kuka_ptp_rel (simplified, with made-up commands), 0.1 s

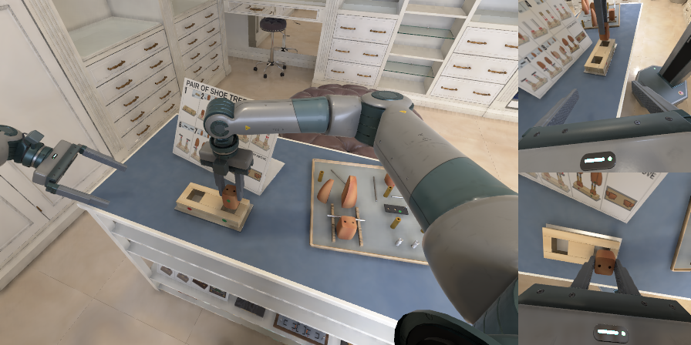R joints 78 28 -88 100 -101 89 110, 594 -98 112, -1 0 -100, -60 -80 1, 45. L joints 77 29 -90 36 139 -90 73, 721 222 134, -24 -75 -62, -95 30 0, 128. Torso joints 812. Base. Head -19 46. Camera 134 -25 678, 65 -23 -72, -33 -95 0

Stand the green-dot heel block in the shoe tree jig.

R: PTP_REL {A1 -0.23, A2 -0.32, A3 -0.03, A4 -0.63, A5 -0.05, A6 -0.18, A7 0.14}
R: GRIP(33.6)
L: PTP_REL {A1 -0.01, A2 -0.03, A3 0.00, A4 -0.10, A5 0.01, A6 -0.05, A7 -0.05}
